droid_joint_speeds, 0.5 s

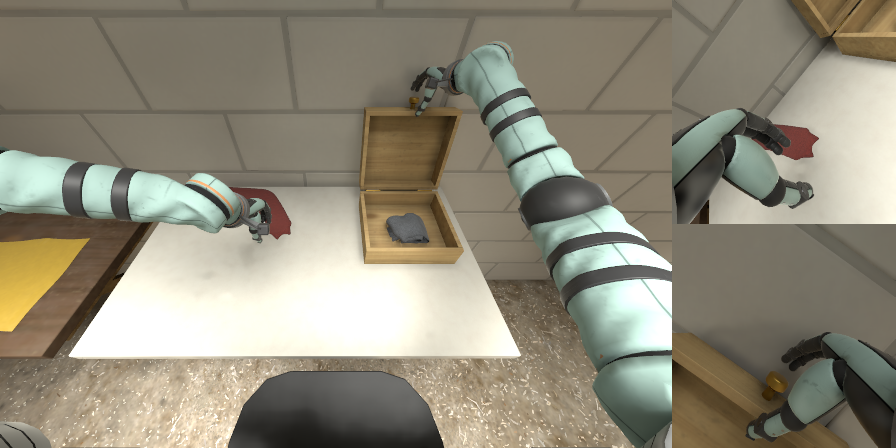R joints 77 35 -22 51 64 -60 33, 762 -220 1186, 40 26 -88, 91 0 42, 72, tips 13 -2 104, 18 82 105, 3 82 105. L joints 96 70 -100 129 68 -70 110, 451 174 1014, 0 0 -100, -100 9 0, 45, tips 13 -11 104, 17 -68 105, 3 -69 105. Torso joints 300. Base. Head 0 45. Camera 112 0 1425, 65 0 -76, 0 -100 0

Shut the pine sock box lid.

[-0.24, 0.08, 0.01, 0.40, -0.07, -0.08, 0.22, 0.28, 0.000, 0.012, 0.000, 0.000, -0.011, 0.001, 0.000, -0.003, 0.000, 0.00, 0.00, 0.00, 0.01, 0.00, 0.00, 0.01, 0.44, 0.000, 0.000, 0.000, 0.000, 0.000, 0.000, 0.000, 0.000, 0.000, 0.000, 0.000, 0.000, 0.000, 0.00, 0.00]
